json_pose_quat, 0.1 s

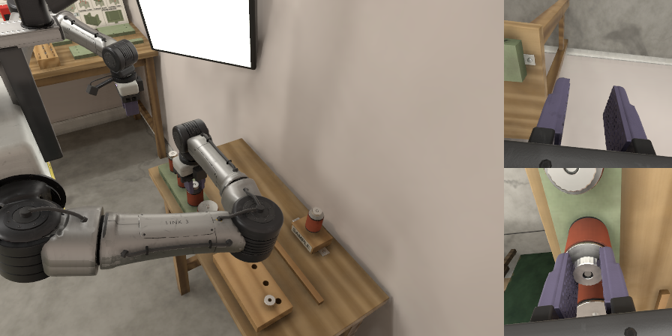R 411 -16 103, 0 0 -100, 100 7 0, 24. L 349 310 189, 0 0 -100, 7 100 0, 35. Base. Camera 131 -699 842, 42 61 -67, 85 -53 6
{"right": {"position": [0.411, -0.016, 0.103], "rotation": [0.001, -0.681, -0.732, 0.000], "gripper": 0.024}, "left": {"position": [0.349, 0.310, 0.189], "rotation": [0.000, 0.037, 0.999, 0.002], "gripper": 0.035}, "base": [0.000, 0.000, 0.000]}

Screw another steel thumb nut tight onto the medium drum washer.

{"right": {"rotation": [0.001, -0.840, -0.542, 0.000], "gripper": 0.016}, "left": {"position": [0.349, 0.310, 0.188]}}
